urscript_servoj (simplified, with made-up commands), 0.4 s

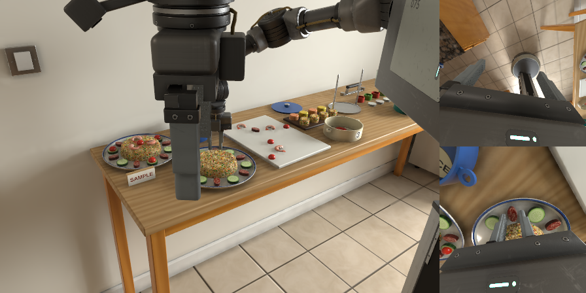R joints 73 43 -103 70 -63 -3 22, 543 -420 36, 0 0 -100, -100 -9 0, 26. L joints 139 38 -135 99 -75 35 140, 515 370 441, 0 0 -100, 0 -100 0, 110. Torso joints 888. Camera 477 669 604, 4 -89 -46, -100 -5 1
right: servoj([1.2735, 0.7584, -1.7962, 1.2274, -1.0937, -0.0591, 0.3852])
right: rq_move(194)
left: servoj([2.4285, 0.6615, -2.3489, 1.7197, -1.3053, 0.6086, 2.4488])
left: rq_move(0)
set_torso([0.888])

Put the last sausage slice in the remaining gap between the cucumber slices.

right: servoj([1.3644, 0.9309, -1.8634, 1.4208, -1.0953, -0.0540, 0.1745])
right: rq_move(190)
left: servoj([2.4300, 0.6610, -2.3477, 1.7218, -1.3061, 0.6090, 2.4511])
